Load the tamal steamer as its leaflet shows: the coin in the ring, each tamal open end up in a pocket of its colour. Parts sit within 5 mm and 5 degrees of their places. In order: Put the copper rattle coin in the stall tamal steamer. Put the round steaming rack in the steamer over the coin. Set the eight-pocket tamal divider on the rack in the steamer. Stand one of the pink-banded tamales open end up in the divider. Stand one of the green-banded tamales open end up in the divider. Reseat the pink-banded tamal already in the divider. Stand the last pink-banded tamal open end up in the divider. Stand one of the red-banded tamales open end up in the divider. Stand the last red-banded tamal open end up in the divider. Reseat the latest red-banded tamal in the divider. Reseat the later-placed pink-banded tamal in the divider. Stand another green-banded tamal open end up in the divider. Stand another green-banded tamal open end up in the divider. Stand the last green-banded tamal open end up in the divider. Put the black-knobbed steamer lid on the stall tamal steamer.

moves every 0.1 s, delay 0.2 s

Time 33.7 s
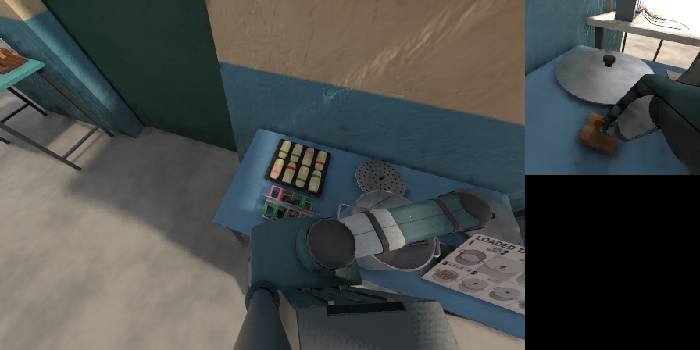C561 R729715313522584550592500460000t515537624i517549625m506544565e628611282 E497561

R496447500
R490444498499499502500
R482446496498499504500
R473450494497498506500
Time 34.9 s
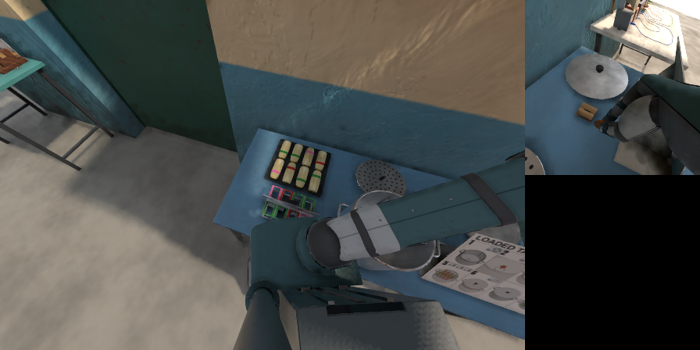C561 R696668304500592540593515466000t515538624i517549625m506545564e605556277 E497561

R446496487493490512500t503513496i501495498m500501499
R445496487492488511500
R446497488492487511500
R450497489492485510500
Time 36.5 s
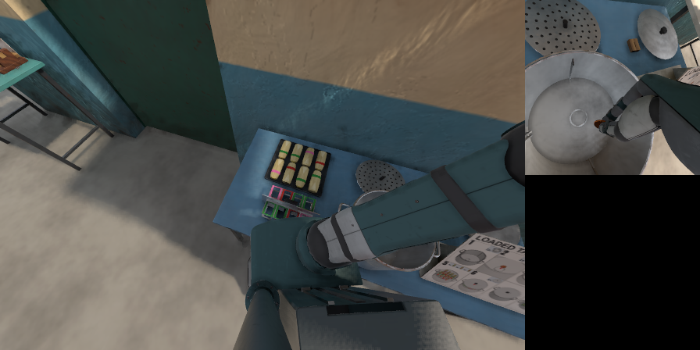C561 R634663288456589490587545520000t515538624i518550625m506546563e576537271 E498561

R496530500
R495544500
R494550500
R493553499
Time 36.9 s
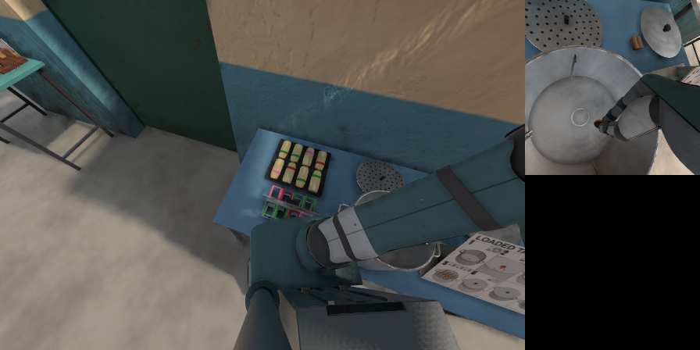C561 R633669288456589490587545520000t515538624i518550625m506546563e580539272 E498561

R493553499
R495553499
R497553500
R499550500
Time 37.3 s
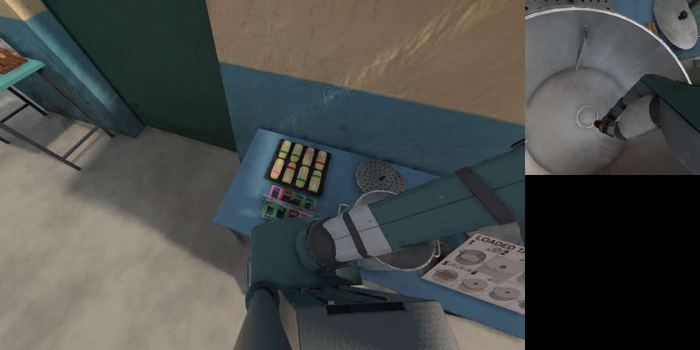C561 R630691288455589490587546520000t515538624i518550625m506546563e597549276 E498561

R500544500
R500533499
R499523499
R500515500
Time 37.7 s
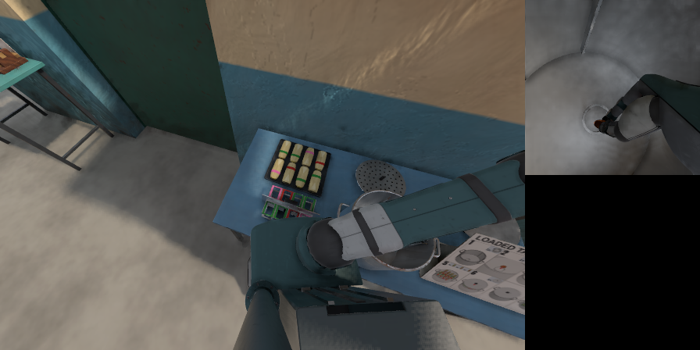C561 R629709288455589490587546520000t515538624i518550625m506546563e611565280 E498561

R500511500
R500506500
R500502500
hold
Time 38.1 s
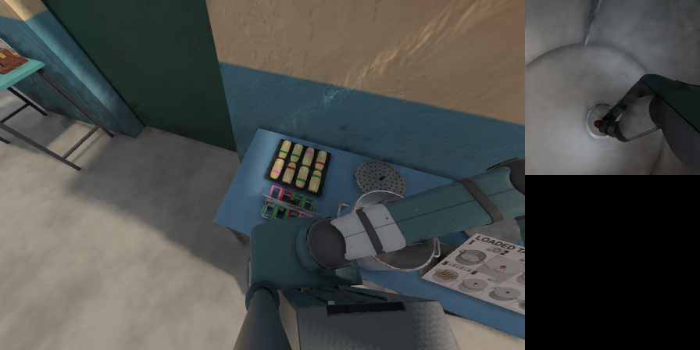C561 R630719287456589490587545520000t515538624i518550625m506546563e616572281 E498561

hold
hold
Rt502507498i500498499
Rt500501500i500501500
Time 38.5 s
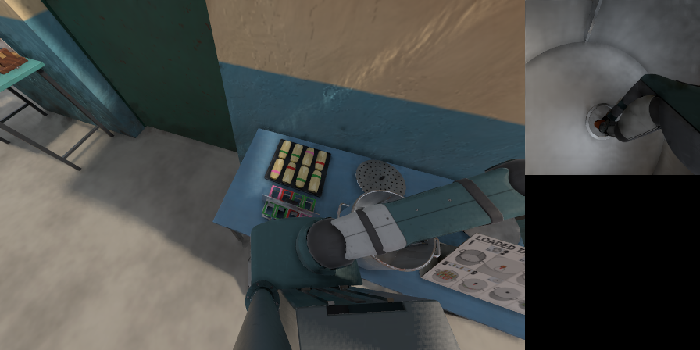C561 R630720287456589490587545520000t515538624i518550625m506546563e617573281 E498561

Rt500498500i500502501
Rt500496500i499504502
Rt500492499i498513501m500499503
Ri498515501m500499506
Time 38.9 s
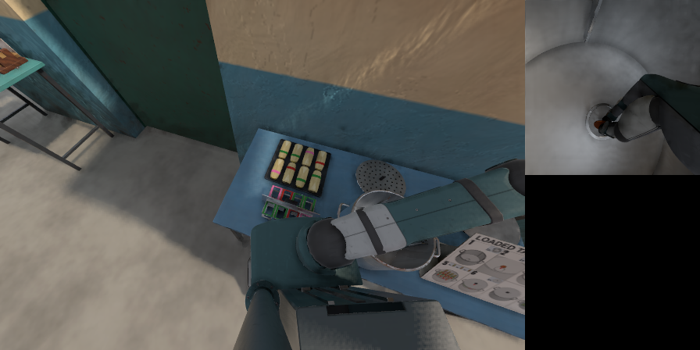C561 R630720287456589490587545520000t515536625i518550625m506546563e617572281 E498561

Rt500498500i499507500m500499504
Rt500503500m500498505
Ri500498499m500499505
Rm500500505
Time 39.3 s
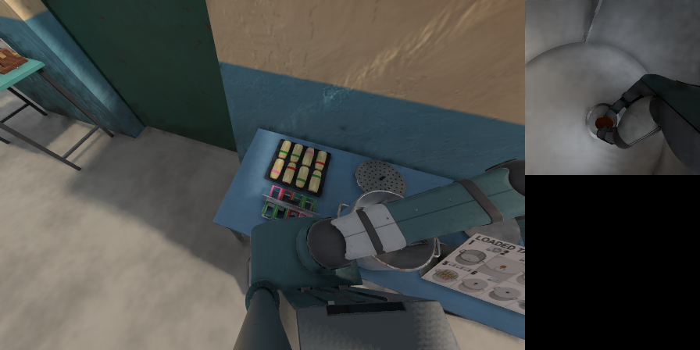C561 R630720287456589490587545520009t515529624i516563626m506544567e617572281 E498561

Rm500500502
Rm500500502
hold
R500497500
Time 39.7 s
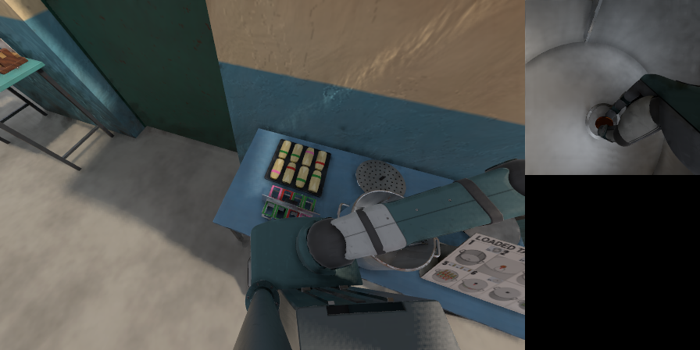C561 R630720287456589490587545520005t515533624i516561625m506543573e617572281 E498561

R499493501
R499486501
R499478501
R499468500
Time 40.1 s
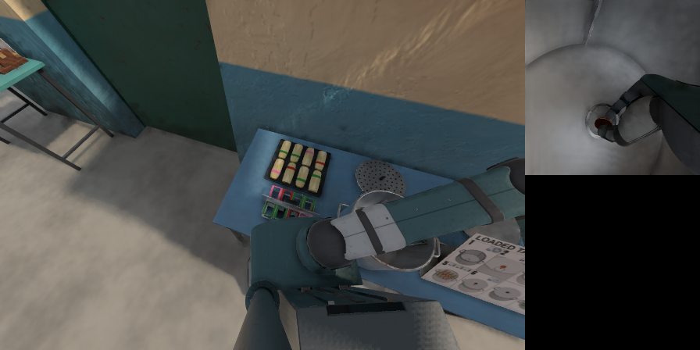C561 R629718288456589490587545520005t515532624i516561625m506543574e616571281 E498561

R500457500
R500449500
R499445501
R500443501
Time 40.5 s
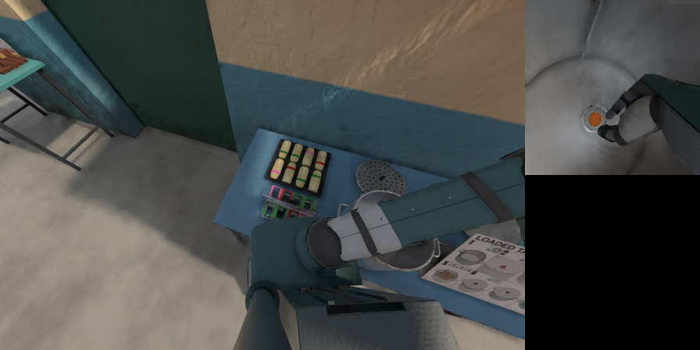C561 R629703288456589490587545520005t515533624i516561625m506543574e607560279 E497561

R500443501
R500445500
R500446500
R500451500
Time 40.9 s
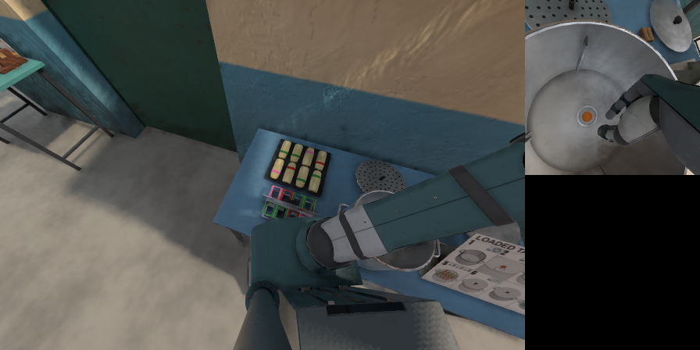C561 R629679288457590490587545520005t515533624i516561625m506543574e589544275 E498561

R500460501
R501475501
R501489500
hold
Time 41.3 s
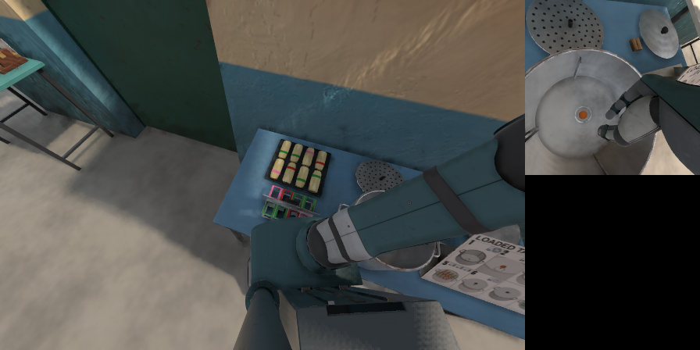C561 R629661288457590490587545520005t515533624i516561625m506543574e571535271 E498561

hold
hold
R507501513501501498500t500493500i499507500
R515503526503503496500
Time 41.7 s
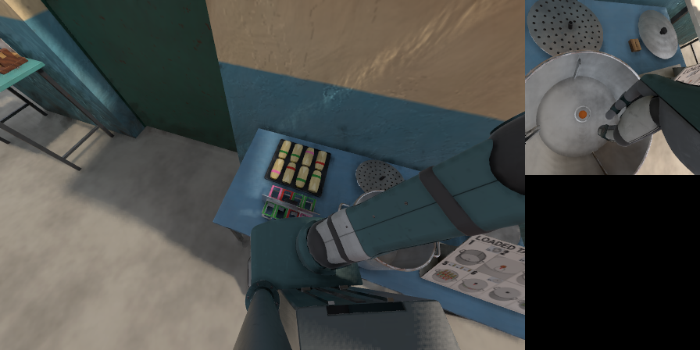C561 R629659288456589490587545520005t515533624i516561625m506543574e569535270 E497561

R522505537504503493500
R524506542505502492500
R525506545506500491500
R525506547506500491500
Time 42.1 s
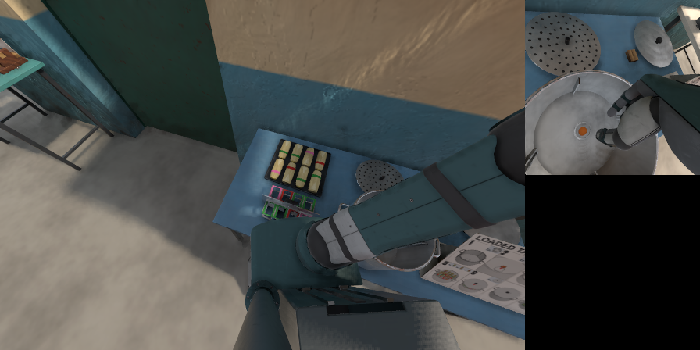C561 R635660297460592494590540519014t515526624i515568625m506543574e573536273 E498561

R525506548507499491500
R526506548507498491500
R525508547507498491500
R525511546507498491500
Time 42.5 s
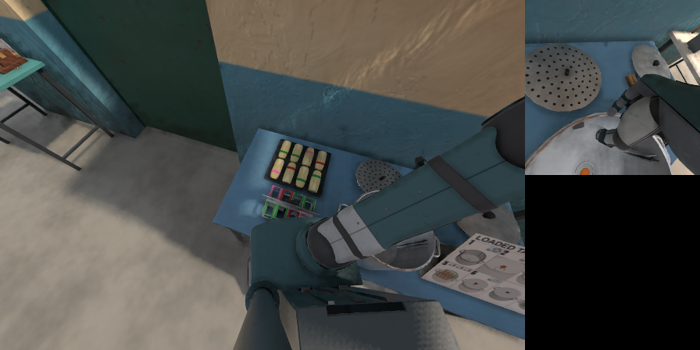C561 R647663318473596503594526523015t515526624i515568625m506543574e580540280 E497561

R524516545507498491500
R523521543507498492500
R522528540506498492500
R520534535506498493500
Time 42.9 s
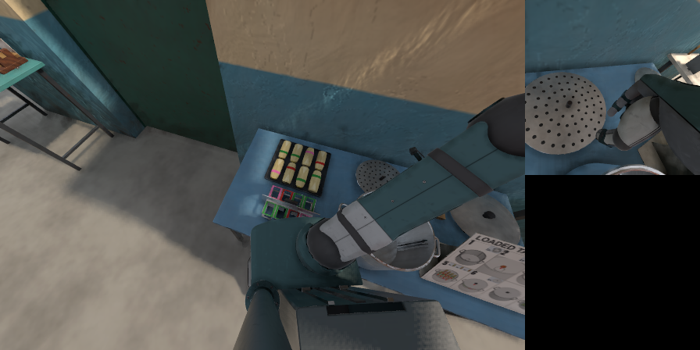C561 R659669337484598511595512528015t515526624i515568625m506543574e589547289 E497561

R515540527505499495500
R511543519504499496500
R506539511
R502531505502500498500
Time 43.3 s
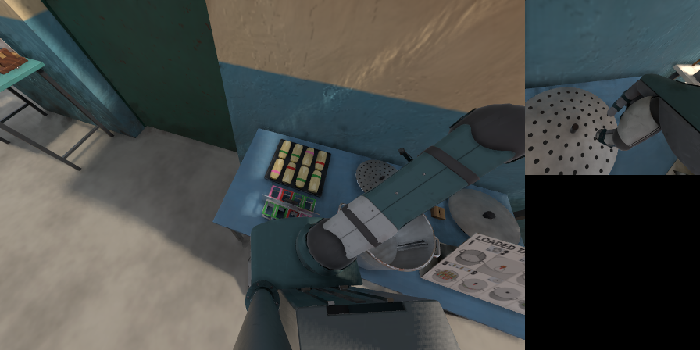C561 R666684350491598517595503531015t515526624i515568625m506543574e599560299 E498561

R500517501
hold
hold
hold
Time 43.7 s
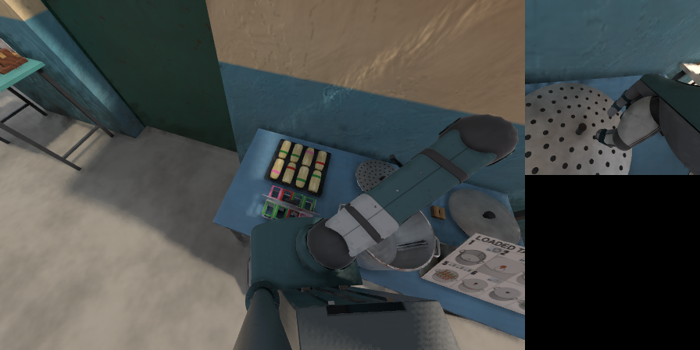C561 R667694353493598519595501531015t515526624i515568625m506543574e604569304 E498561

R500511504500499500500
R499522508
R498528509500498500500
R498526509
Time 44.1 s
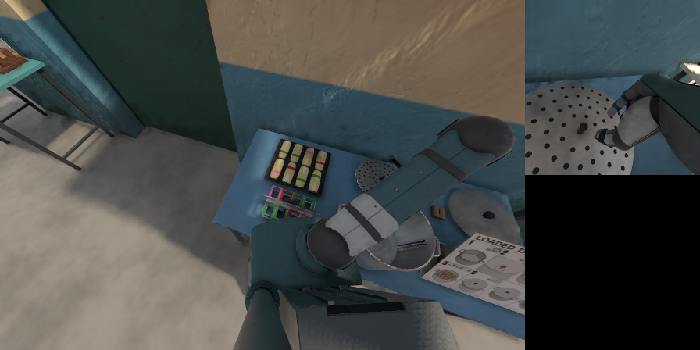C561 R667697354493598519595501532015t515526624i515568625m506543574e605570304 E498561

R498522508
R498519507500499499500
R498517506500498499500
R497516505
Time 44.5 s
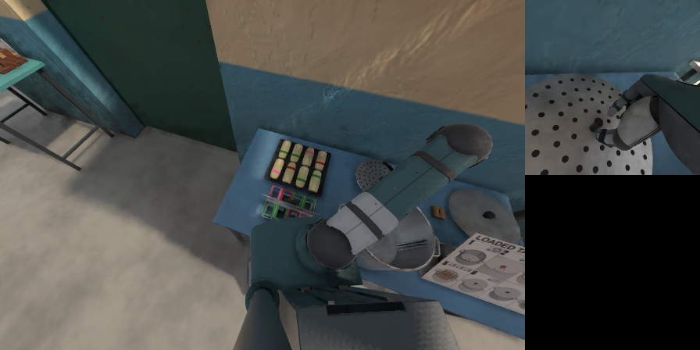C561 R667707357493598519594501533015t515526624i515568625m506543574e608579308 E498561

R499510503
hold
R500500500
hold
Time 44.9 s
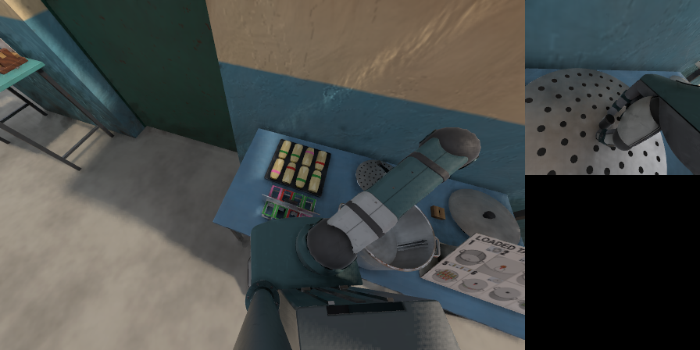C561 R666713359493598519594500535015t515526624i515568625m506543574e609585310 E498561

Rt500505500i500495500
hold
Rt500505500i500494500
Rt500504500i501494500
Rt500504500i501494500
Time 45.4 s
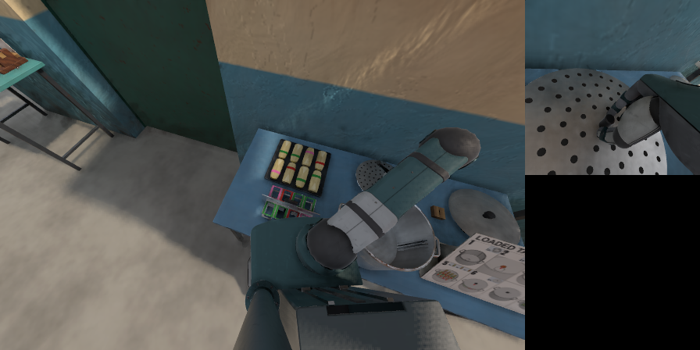C561 R666713359493598519594500535009t515530624i515564626m506543574e609585311 E498561

Rt500499500i501494500
Rt500501499i500498499
Rt501507498i501493497m500500499
Rt502514496i502488495m500500497
Rt501517495i502485494
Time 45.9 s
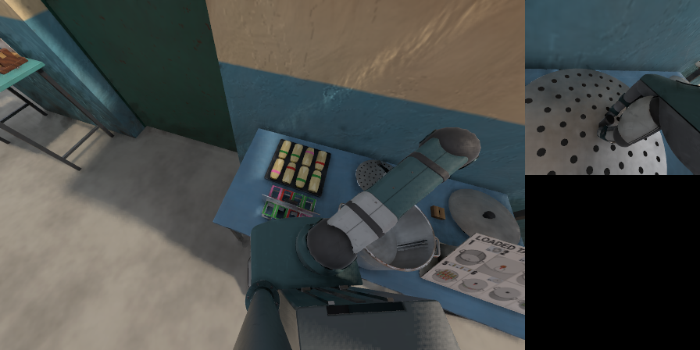C561 R666713359493598519594500535005t515531624i516559626m506543574e609585311 E498561

Ri502486495m500500497
Rt502515495m500500497
Rm500500497
Rm500500497
hold
R500498500m500500497
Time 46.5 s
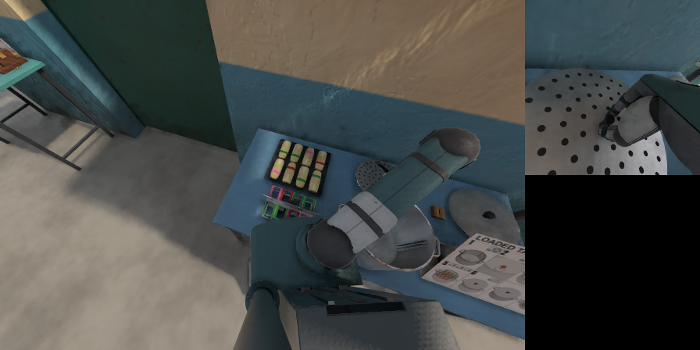C561 R666713359493598519594500535003t515533624i516558625m506544568e609585311 E498561

R500493500
R500486500m500500497
R500476500
R500466500
R500455500m500501498
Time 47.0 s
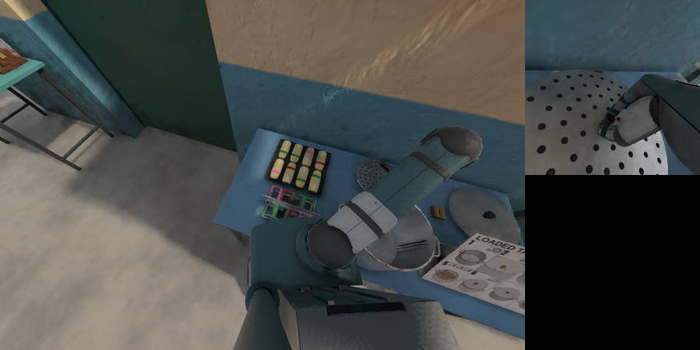C561 R666711359493598519594500535003t515533624i516558625m507544566e609583310 E497561

R500448500
R499443500
R499442500
R499442498500501500500
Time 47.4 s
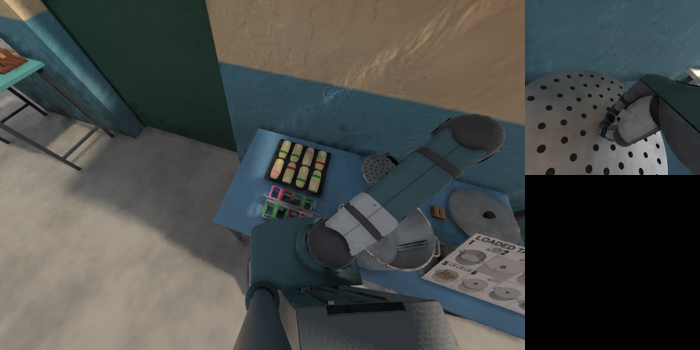C561 R666693359493598519594500535003t515533624i516558625m507545563e603570306 E497561

R499443495
R498444489500502501500
R497446482500503501500
R496450473500504500500
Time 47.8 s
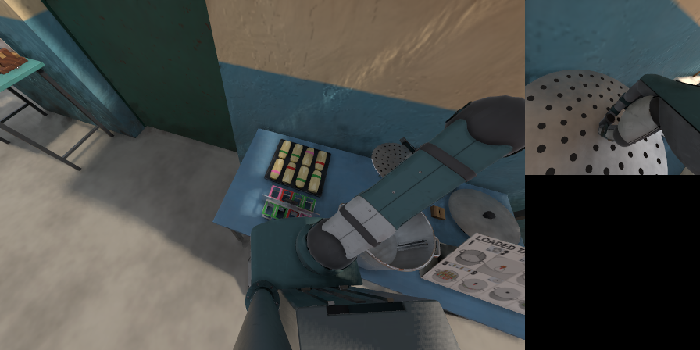C561 R666673358493598520594499534003t515533624i516558625m507545563e594555299 E498561

R495456465500505500500
R494465457500506500500
R493473451499507501500
R492481446499509501500
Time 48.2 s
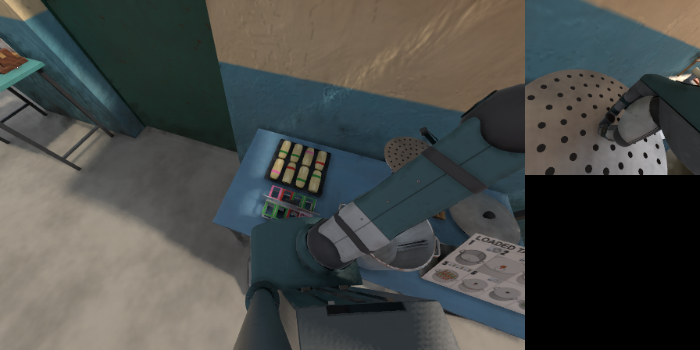C561 R664649347494598521596499529003t515533624i516558625m507545563e582543288 E497561

R492488444500510500500
R492495442500510500500
R492498441499511501500
R493500441499512501500
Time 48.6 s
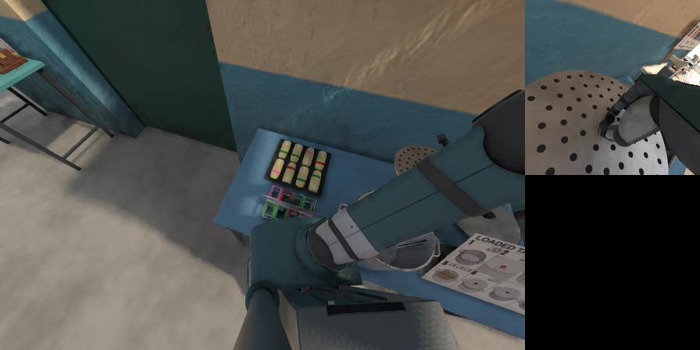C561 R661641326497598521599499517003t515533624i516558625m507545563e571536277 E497561

R493500441499512500500
R492500441499513500500
R492500443499513500500
R494500452499511500500
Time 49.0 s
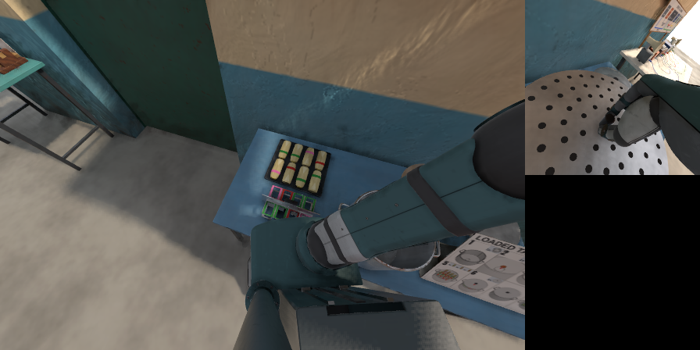C561 R658640306499598521600500502003t515533624i516558625m507545563e563533270 E498561

R496500463499508500500
R499500478499505500500
R500500490
Rt501514496i503485494
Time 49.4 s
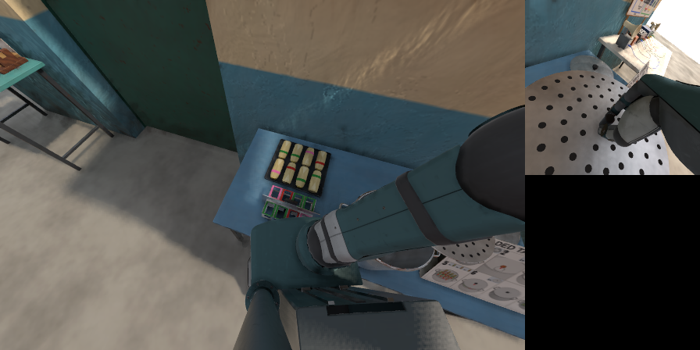C561 R654640285503598521599500485003t516533624i516558625m507545563e557532266 E498561

hold
hold
hold
B498500502
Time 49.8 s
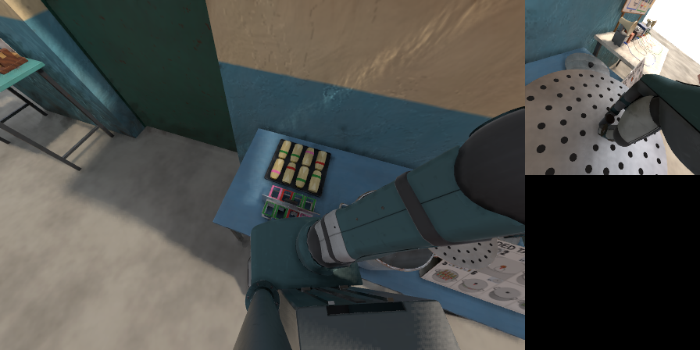C561 R654641282504598521599500483003t515533624i517558625m507545563e557532266 E497561

B493500511
B486500523
B478499536
B471499547
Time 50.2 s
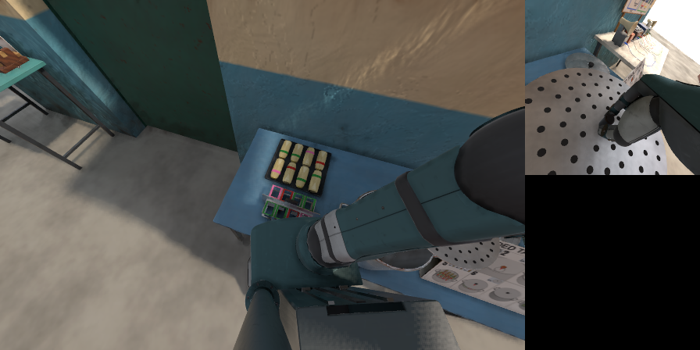C561 R654641282504598520599500483003t515533624i517558625m507545563e557532265 E497561

R499499500 B464498557
B459498565
B455497571
R500499500500500500500 B452497576
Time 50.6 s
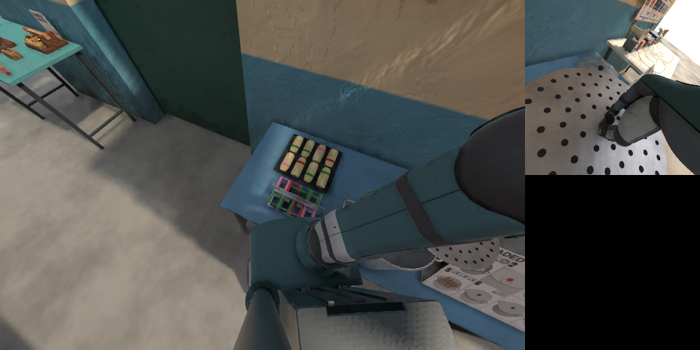C561 R654641282504598520599500483003t515533624i517558625m507545563e557532265 E498561

R500499501 B449496580
B449496580
B450496579
B452496576
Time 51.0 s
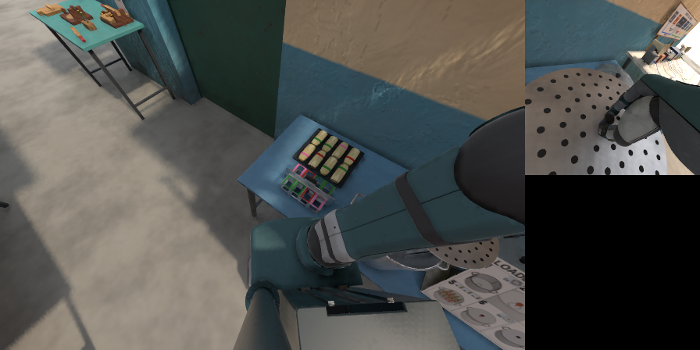C561 R654641282504598521599500483003t515533624i517558625m507545563e557532266 E498561

B455497571
B459497563
B464498556
B471498546
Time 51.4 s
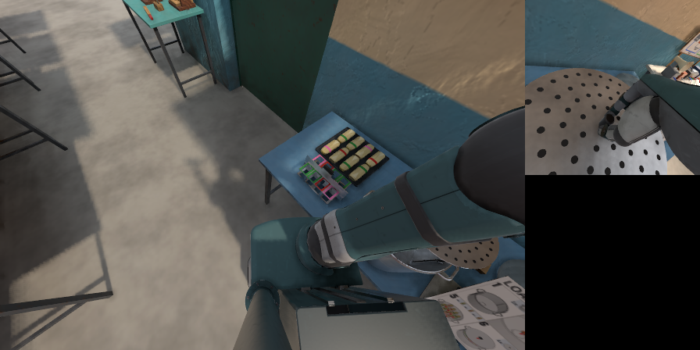C561 R654641282504598521599500483003t515533624i517558625m507545563e557532264 E498561

R501499501 B478499535
Rt503515495 B485499523
R500499500 B493499510
hold
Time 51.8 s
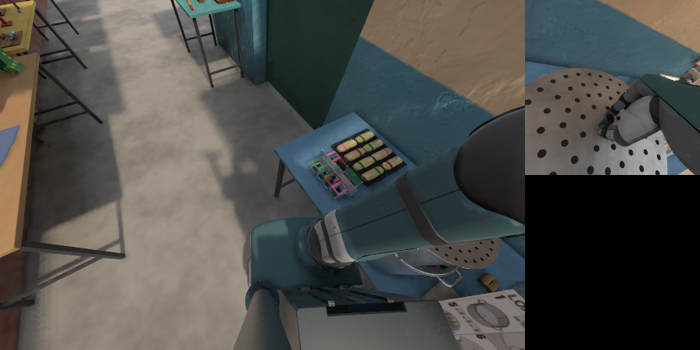C561 R654641282504598521599500483003t515533624i517558625m507545563e557532266 E498561

hold
hold
hold
B500500500
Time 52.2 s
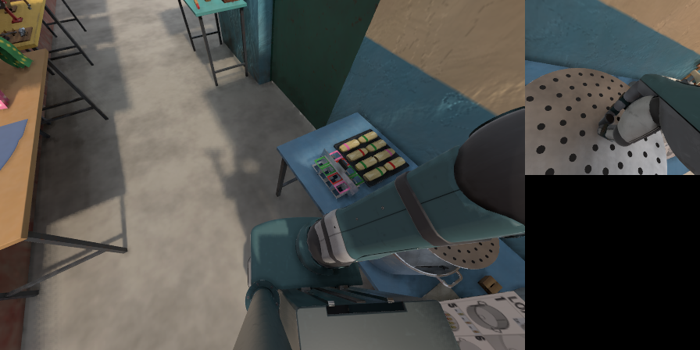C561 R654641282504598521599500483003t516533624i517558625m507545563e557532266 E498561

E487501
E460504
E425508
E393511
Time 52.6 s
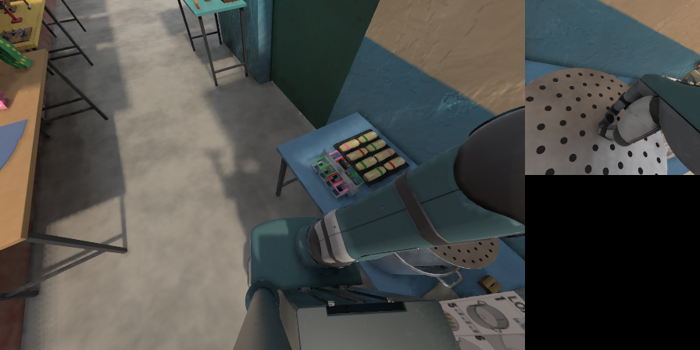C561 R654641282504598521599500483003t516533624i517558625m507545563e557532266 E497561

E373513
E369513
E382511
E411509
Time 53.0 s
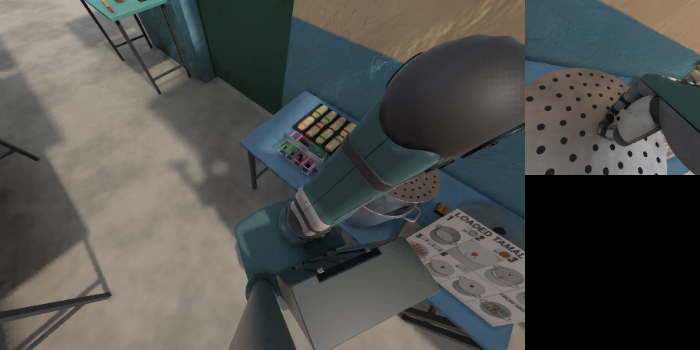C563 R632640326497598521599500514003t516533624i517558625m507545563e544531281 E480563

E447505
hold
hold
hold
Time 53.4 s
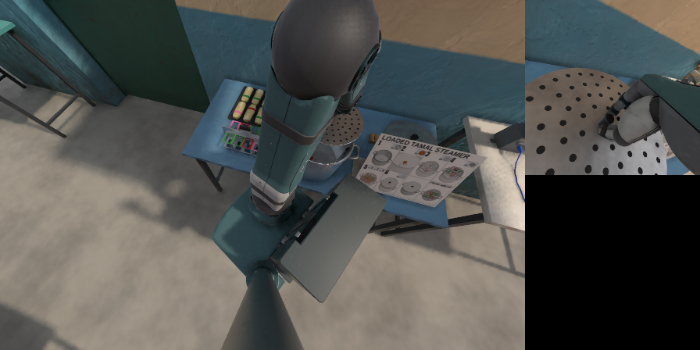C566 R572639377488598517580500560003t516533624i517558625m507545563e516530296 E451566

hold
hold
hold
R500510500
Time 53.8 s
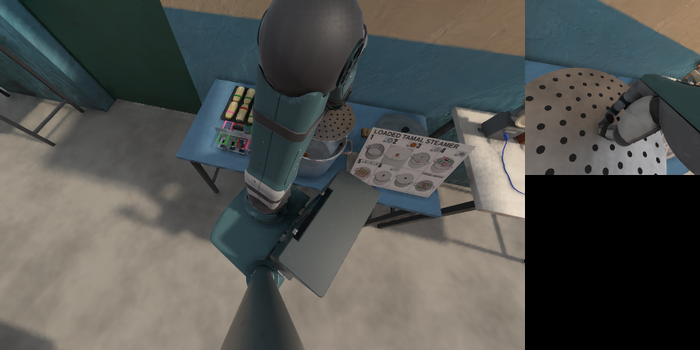C566 R567639379487598516578500562003t516533624i517558625m507545563e515530296 E449566

R499521500
R499527500
R500526500
R500525500
